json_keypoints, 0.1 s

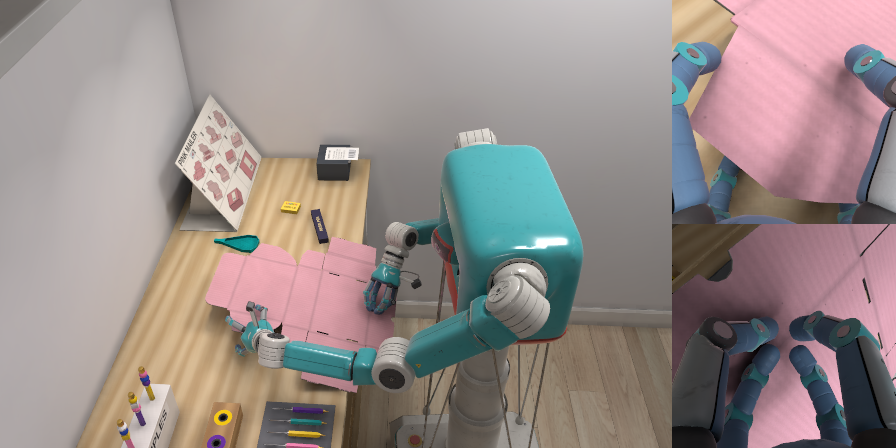R 298 -81 856, 38 59 -71, 87 3 50, 16, tips 0 -15 123, 14 0 123, 0 15 123, -13 0 123. L 636 7 899, 42 -77 -48, -48 -64 61, 100, tips 0 57 123, 58 0 123, 0 -57 123, -57 0 123. Base. Camera 350 1153 2196, 3 -77 -64, -100 1 -5
{"right": {"points": [251.9, -151.8, 941.8, 282.5, -82.0, 847.4, 313.7, -80.7, 865.3], "thumb": [0.0, -14.6, 123.2], "index": [14.5, 0.0, 122.8], "middle": [0.0, 14.8, 122.8], "ring": [-13.5, 0.0, 122.6]}, "left": {"points": [585.5, 99.5, 956.8, 607.1, -31.4, 935.8, 664.5, 45.2, 862.8], "thumb": [0.0, 56.9, 122.9], "index": [58.4, 0.0, 123.1], "middle": [0.0, -57.0, 123.2], "ring": [-56.6, 0.0, 123.0]}, "base": [0.0, 0.0, 0.000]}

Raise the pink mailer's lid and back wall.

{"right": {"points": [252.5, -151.9, 941.3, 282.9, -82.1, 846.8, 314.5, -80.8, 865.0], "thumb": [0.0, -15.3, 122.8], "index": [15.4, 0.0, 123.1], "middle": [0.0, 15.8, 123.0], "ring": [-19.4, 0.0, 124.6]}, "left": {"points": [584.3, 80.5, 956.4, 603.4, -50.8, 935.5, 662.3, 25.0, 862.2], "thumb": [0.0, 56.9, 123.7], "index": [56.4, 0.0, 123.4], "middle": [0.0, -57.4, 123.1], "ring": [-56.7, 0.0, 122.9]}}
